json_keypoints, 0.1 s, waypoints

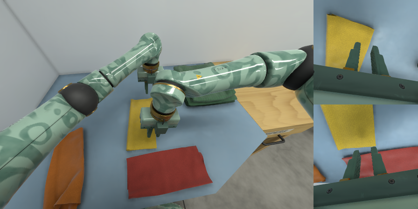R 375 12 908, -3 20 -98, 15 -97 -20, 22. L 603 33 908, -1 5 -100, 15 -99 -6, 22. Base. Head 0 49. Camera 178 0 1290, 66 0 -75, 0 -100 0
{"right": {"points": [378.3, -11.5, 1025.3, 371.5, 32.4, 911.9, 378.0, -8.6, 903.5]}, "left": {"points": [604.3, 26.5, 1027.7, 606.0, 12.2, 906.7, 599.6, 53.9, 909.1]}, "base": [0.0, 0.0, 0.000], "head": [0.002, 0.850]}

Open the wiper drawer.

{"right": {"points": [377.9, -10.9, 1041.8, 372.0, 28.0, 926.5, 378.5, -13.3, 920.0]}, "left": {"points": [599.1, 35.9, 1043.1, 600.6, 21.3, 922.1, 594.2, 63.0, 924.4]}, "base": [-0.1, -0.2, 0.000], "head": [0.004, 0.850]}
